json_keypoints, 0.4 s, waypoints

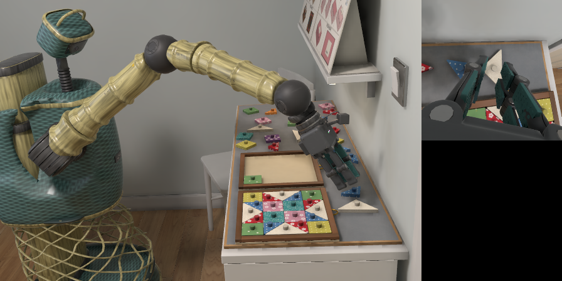R 999 -509 87, 53 -14 -83, -25 -97 0, 25. Base. Camera 904 -1588 629, -19 91 -37, 98 17 -9
{"arm": {"points": [935.3, -491.9, 187.7, 1004.8, -487.0, 87.5, 993.5, -530.2, 87.5]}, "base": [0.0, 0.0, 0.000]}

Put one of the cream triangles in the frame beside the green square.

{"arm": {"points": [972.2, -511.3, 179.3, 1039.8, -506.0, 77.8, 1028.1, -549.2, 77.7]}, "base": [-0.3, 0.0, 0.000]}
